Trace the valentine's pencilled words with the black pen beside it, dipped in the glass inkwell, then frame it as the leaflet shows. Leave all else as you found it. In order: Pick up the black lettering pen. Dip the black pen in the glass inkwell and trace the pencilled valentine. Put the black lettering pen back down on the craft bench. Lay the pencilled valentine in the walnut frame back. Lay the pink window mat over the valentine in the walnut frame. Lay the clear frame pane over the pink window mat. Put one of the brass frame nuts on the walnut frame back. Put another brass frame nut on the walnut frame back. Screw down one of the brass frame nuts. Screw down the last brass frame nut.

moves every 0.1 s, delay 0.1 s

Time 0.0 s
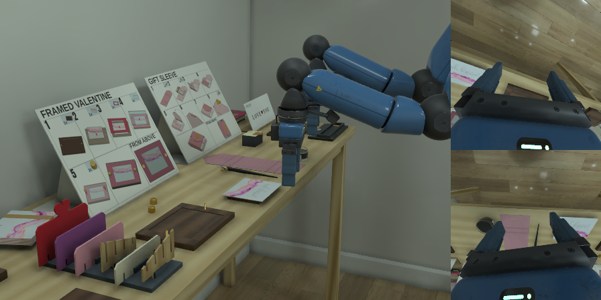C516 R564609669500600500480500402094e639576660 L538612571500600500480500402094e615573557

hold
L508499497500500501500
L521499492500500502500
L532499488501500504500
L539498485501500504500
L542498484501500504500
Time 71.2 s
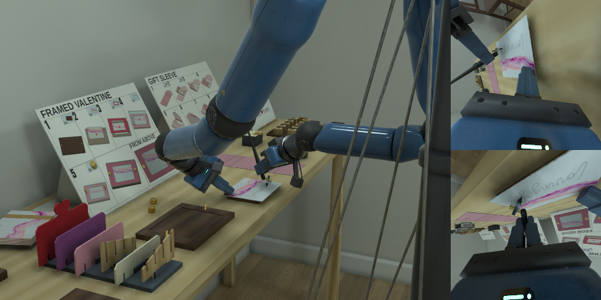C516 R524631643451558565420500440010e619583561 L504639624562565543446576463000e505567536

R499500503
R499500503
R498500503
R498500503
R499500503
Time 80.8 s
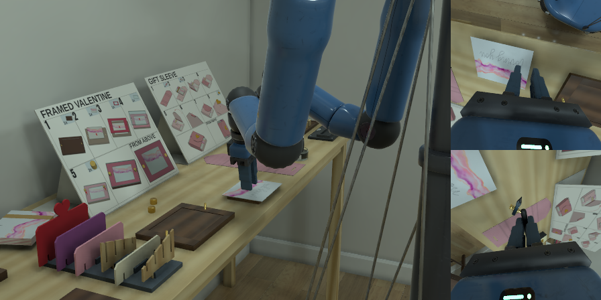C516 R516614667472585545426451547010e586585587 L517632613508598517458519411023e527579525

R493500510485526507500 L499500499500500500500
R493500510485526506500
R494501509485526506500
R495504508485526506500
R495507508486526505500
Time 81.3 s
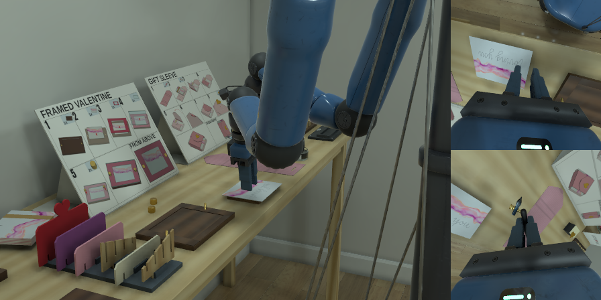C516 R512615672479593531466464587010e576581598 L516632613508598517459519411023e527579524

R495516508486527504500
R495525509487527502500
R495531509487527501500
R495533508487528501500
R496534506488526502500
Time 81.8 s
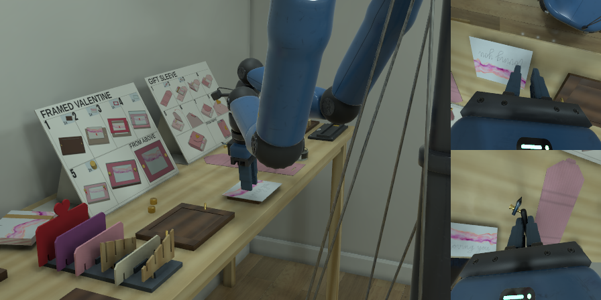C516 R509627677487598514516488598010e568574609 L516632613508598517459519411023e527579524

R497533505490522502500
R498528503494514501500
R500522501
R500515500
R500508499501500500518
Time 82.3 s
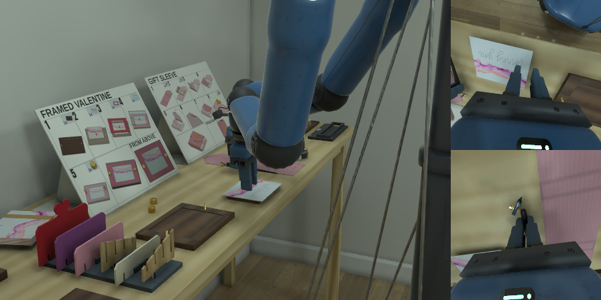C516 R508643679488599505543500591010e565570615 L516632613508598517459519411023e527579524

R500503500
hold
hold
hold
R500500499
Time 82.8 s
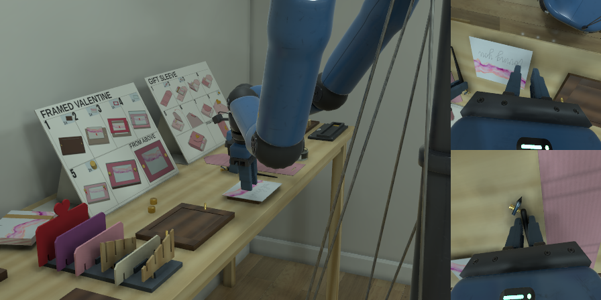C516 R508644679488599506543500590028e565570615 L516632613508598517459519411023e527579525

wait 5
L501500500
hold
L501500500
hold
hold
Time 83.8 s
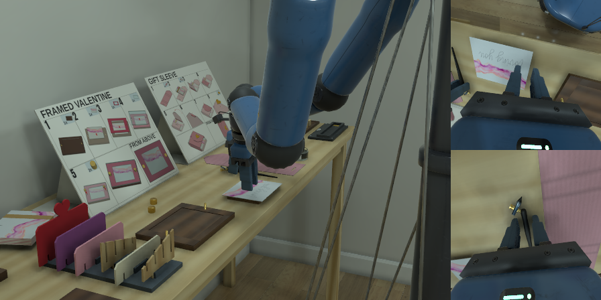C516 R508644679488599506543500590028e565571614 L517632613508598517459519411023e527579525

R500490500
R500480499500499500500
R502477497500494501500 L500499500
R504481494501489501500
R505487493502480501500
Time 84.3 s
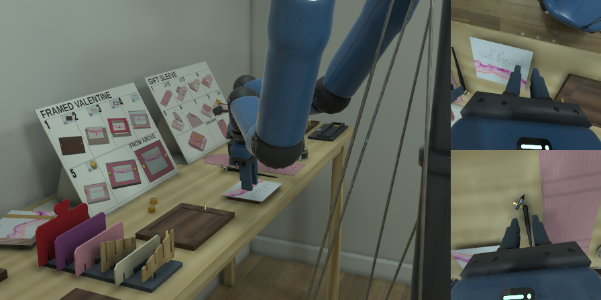C516 R509635677487599506535499594028e567573612 L517632613508598517459519411023e527579525

R505494492503472501500
R506497491503470501500
R507499489503469502500
R507499489503469502500
R508499489503469501497
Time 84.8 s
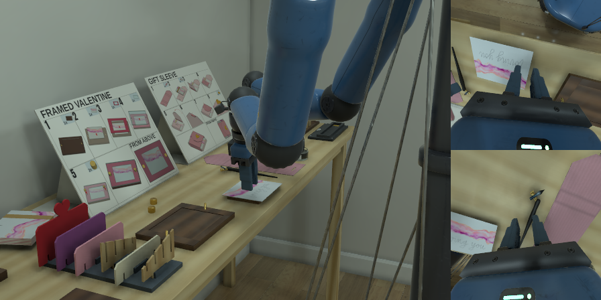C516 R512634672481598502479494598028e572577607 L517632613508598517459519411023e527579525

R508499488503469502500
R508500489503469502500
R508500489503469501500
R507499489503469501500
R507499488503469502500
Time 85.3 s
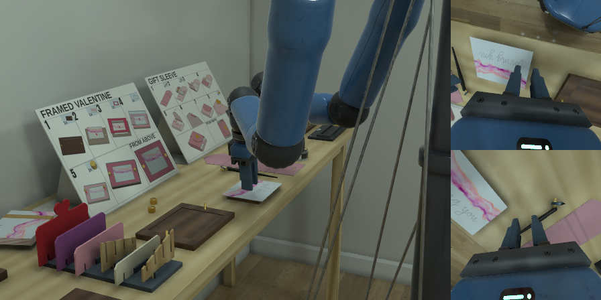C516 R517633666479598496429487569025e576579604 L517632613508598517459519411023e527579525

R508499488503469502500
R509499488503469502500
R509499488503469501500
R508500489503469501500
R508499489503468502497
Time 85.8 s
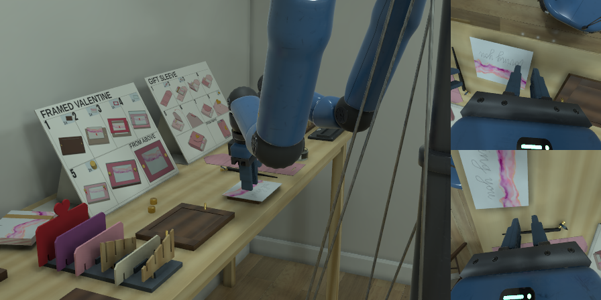C516 R521633660480597490403482517025e579581601 L517632613508598517459519411023e527579525

R509500488503469502500
R509500488503469501500
R509499489503469501500
R508499489503469502500
R509499489503469502500
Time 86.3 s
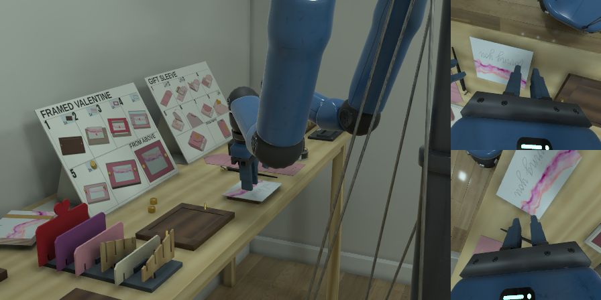C516 R526633653484598485411479459022e582582597 L517632613508598517459519411023e527579525

R509500489503469502500
R509499489503469501500
R509499489503469501500
R508500491503473501500
R506500493502478501500
